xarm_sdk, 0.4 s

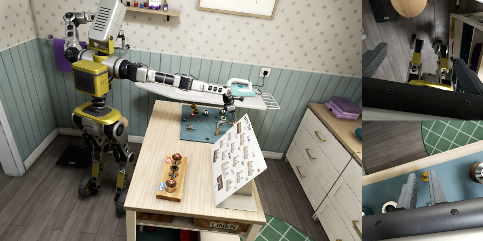R 328 -821 87, 13 -47 -87, -96 -26 0, 19. L 378 143 358, 0 0 -100, 0 -100 0, 110. Base. Camera -1055 -896 852, 81 26 -53, 37 -92 11
right.set_servo_cartesian([328.0, -821.2, 86.6, -179.9, -29.1, -74.8])
right.set_gripper_position(147)
left.set_servo_cartesian([378.2, 142.8, 357.8, 180.0, 0.0, 0.0])
left.set_gripper_position(850)
base.move(0.0, 0.0, 0.0)

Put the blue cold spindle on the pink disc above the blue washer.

right.set_servo_cartesian([327.2, -823.5, 61.0, -179.9, -29.1, -81.9])
left.set_servo_cartesian([378.3, 143.1, 358.0, 180.0, 0.0, 0.0])
